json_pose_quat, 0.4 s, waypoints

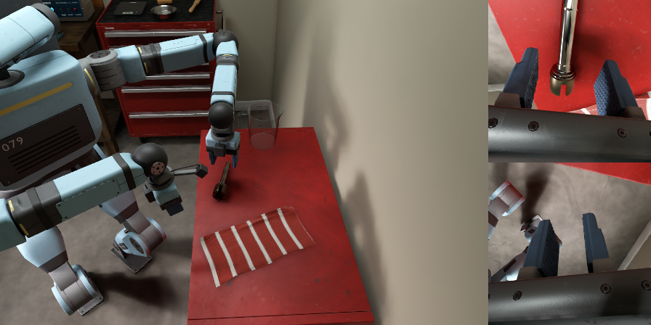R 565 128 140, 7 14 -99, 92 -39 1, 28. L 508 373 92, 0 1 -100, 86 50 1, 60. Camera 1067 -149 826, -48 53 -70, 74 67 0
{"right": {"position": [0.565, 0.128, 0.140], "rotation": [0.040, -0.832, -0.550, -0.066], "gripper": 0.028}, "left": {"position": [0.508, 0.373, 0.092], "rotation": [0.001, -0.498, -0.867, -0.006], "gripper": 0.060}}

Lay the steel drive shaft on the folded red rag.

{"right": {"rotation": [0.039, -0.832, -0.550, -0.065]}, "left": {"position": [0.502, 0.371, 0.089], "rotation": [0.001, -0.488, -0.873, 0.000]}}
